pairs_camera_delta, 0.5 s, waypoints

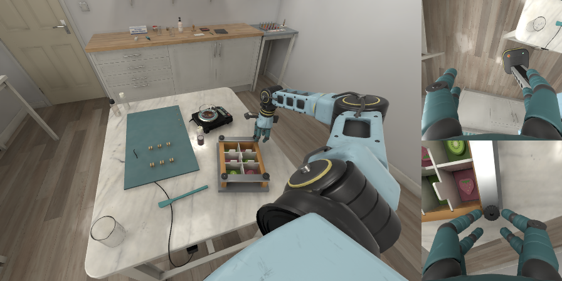R 236 -20 803, 0 70 71, 13 -71 70, 31, tips 19 -24 131, 19 24 131, -19 23 131, -19 -23 131. L -480 204 51, 0 70 71, 85 -38 37, 112, tips 19 66 131, 19 -66 131, -19 -66 131, -19 66 131. Base. Head -43 46. Camera 655, 0 -70 -71

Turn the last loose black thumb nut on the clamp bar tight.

R: position x=+0 y=+0 z=+0 grip=-23 thumb thumb_x=+0 thumb_y=+6 thumb_z=+0 index index_x=+0 index_y=-8 index_z=+0 middle middle_x=+0 middle_y=-7 middle_z=+0 ring ring_x=+0 ring_y=+6 ring_z=+0 | L: position x=+0 y=+0 z=+0
